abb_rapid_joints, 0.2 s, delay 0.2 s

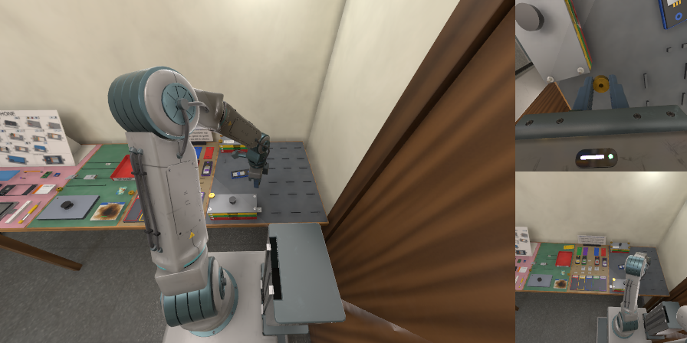R joints 80 24 -36 119 22 43 -119, -86 -400 121, 1 -1 -100, -19 -98 1, 22. Torso joints 545. Base. Head -91 47. Camera -79 70 704, -1 -68 -74, -100 2 0
MoveAbsJ [80.1,24.4,-36.0,119.0,21.7,42.6,-118.9], vmax, fine, tool0;
g_MoveTo 22.5;
Set_torso [545.5];
Set_base [0.0,0.0,0.0];
Set_head [-91.2,47.4];

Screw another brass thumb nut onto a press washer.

MoveAbsJ [85.3,13.0,-29.8,134.6,11.6,34.7,-152.2], vmax, fine, tool0;
g_MoveTo 16.3;
Set_head [-91.1,47.4];
